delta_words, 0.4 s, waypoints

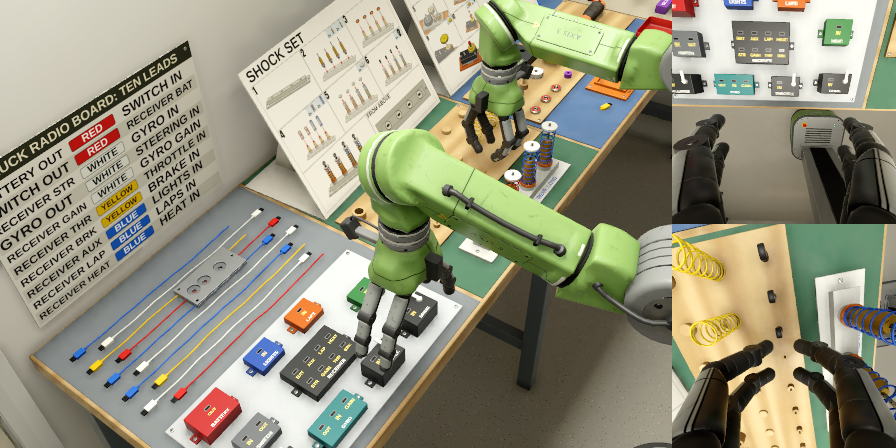R 218 859 1087, 0 100 -1, 69 -1 -73, 22, tips 18 -19 146, 18 19 146, -18 18 147, -18 -19 147. L 28 758 616, 0 100 0, 61 0 79, 126, tips 18 74 147, 18 -74 147, -18 -74 147, -18 74 147. Base. Camera 910, -6 69 72, 100 8 0

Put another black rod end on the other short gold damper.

R right 5 down 5 away 7 ccw 11 open 1t500500501i500501500m500500500r500500500 B500500500
